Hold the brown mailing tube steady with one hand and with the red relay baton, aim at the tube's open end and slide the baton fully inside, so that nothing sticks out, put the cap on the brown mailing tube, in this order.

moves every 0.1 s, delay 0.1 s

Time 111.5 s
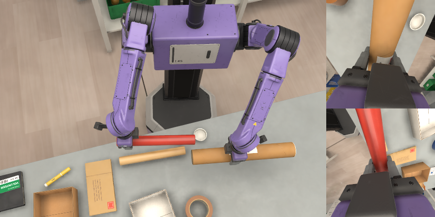C567 R466786335501600500502500400037e479705414 L568808329499600500492500600059e593715398

R538533502e506504493 L561494518500503499500
R545538502e502505490 L559494517501503500500
R545537502e498506488 L554495516
R536529502500499499500e495505488 L542496513501502499500
R524520501e497504490 L529497509
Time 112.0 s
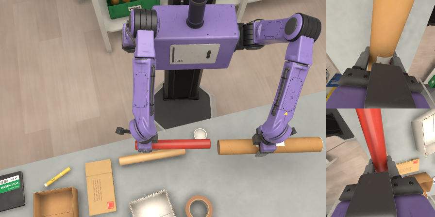C567 R483801335500600500502500400037e482707410 L594806336499600500497500600059e610712408

R512510501e498502495 L514498505500501499500
hold
hold
hold
hold
hold
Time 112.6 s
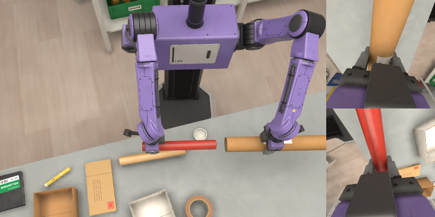C567 R487805335501600500503500400037e481708408 L599805338499600500498500600059e614711411

R503499500 L500499500
R507498500e497500499
R515498501500501499500e496500498
R521498501e498500498
R527498501e500501497
R530498501e500502496
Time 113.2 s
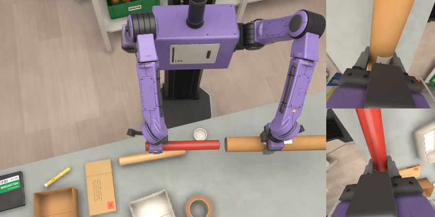C567 R492805335501600500502500400037e481708408 L599805338499600500498500600059e614711411

R535499502e498503494
R540500502e501505492
R548500502e502507488
R555501502e504510485
R560500502e506513482
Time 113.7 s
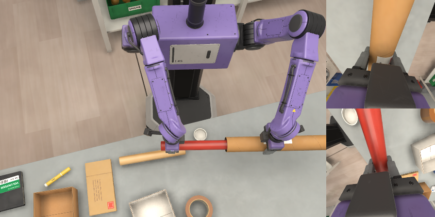C567 R508805336501600500502500400037e482710405 L599805338499600500498500600059e614711411

R561501502e511515482
R561501502e513518480
R560501502e513521477
R559501502e512525475
R555501501e512527475
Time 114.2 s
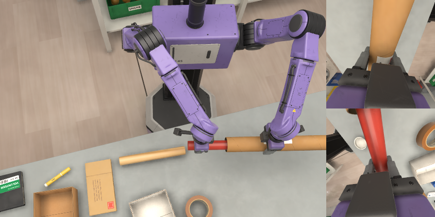C567 R535805336500600500502500400037e487717397 L599805338499600500498500600059e614711411

R544501501e510524479
R531500501e507518485
R515500501e503510491
R506500501e501504496
Re499501498
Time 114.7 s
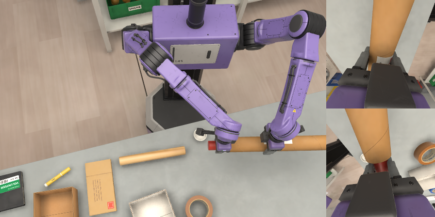C567 R553806336501600500502500400037e491727389 L599805338499600500498500600059e614711411

hold
hold
R500499500500500501527
hold
R499500501500500500500
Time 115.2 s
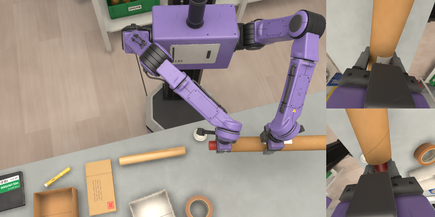C567 R553806336501600500502500400049e491727389 L599805338499600500498500600059e614712411

hold
R498500500
R493499501503502498500
R485499501506506495500
R473499502511511489500
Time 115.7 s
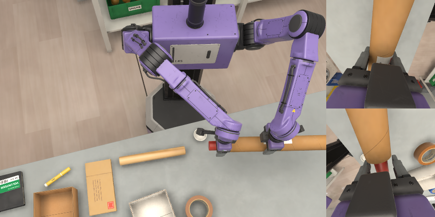C567 R552806337501600501501501400064e491727389 L599805338500600500498500600059e614711411

R464499502516515485500 L499499500
R464499503520519481500
R471499504522521480500
R481498504523522479500
R487497504523522479500
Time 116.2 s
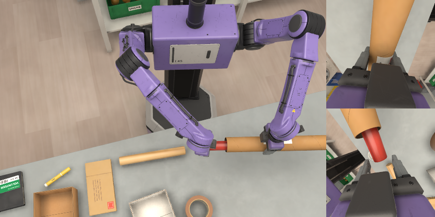C567 R539806338526594521481526405064e470727384 L599805338500600500498500600059e614711411

R490497503524523478500
R491497502524523478500
R491496501524523478500
R493496500523523478460
R497496500523523478460
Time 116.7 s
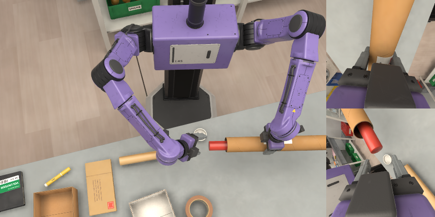C567 R535804339565568534467565432064e449736380 L599805338500600500498500600059e614712411

R502496499523522477460
R506496498524522477469
R508497497524523478500
R509497496523523478500
R509497496522522479500
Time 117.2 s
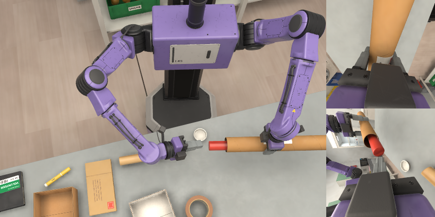C567 R536803338593529524478593471000e433750380 L599805338500600500498500600059e614712411

R513498497518518483500
R520498498513513487500
R529499500507507492500
R535499501
R539499502501501499500
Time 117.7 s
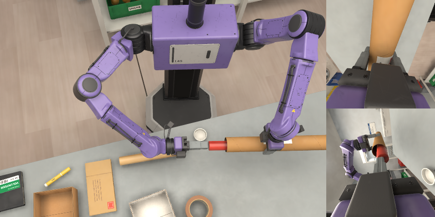C567 R543802337600502503498600499000e428764380 L599805338500600500498500600059e614711411

R539499502
R538500502
R535499502
R527499502
R519499501
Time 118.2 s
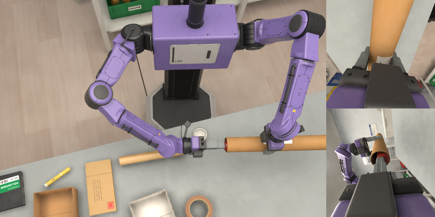C567 R559802337600501502499600501000e438767374 L599805338500600500498500600059e614711411

hold
R504500501
hold
R500500501
hold
R499500500
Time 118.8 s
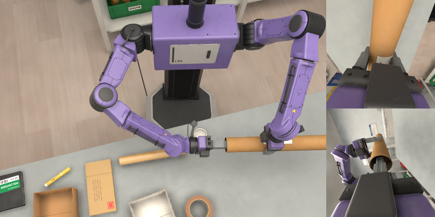C567 R564802337600501502499600500000e441768373 L599805338499600500498500600059e614712411

R492500500
R483500500 L501499500
R471500501500500503500 L508499501
R465501504499500508500 L515499501
R470504509499500518500 L521498501
R480507515499499528500 L521498501
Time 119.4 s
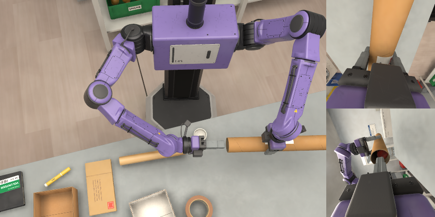C567 R556802337600505502495600500000e435765376 L601805338499600500498500600059e615712411

R489509519499499535500 L515498501
R491510519499500537500 L508499501500500499500
R493507513499500527500e526444516
Re507481507
R497502501e490511498
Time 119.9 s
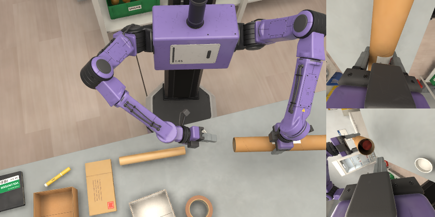C567 R550805344588548502452588499000e441735383 L607805338500600500498500600059e618712412

Re484521496
Re484524495
Re484523496
Re486523496
Re486524497
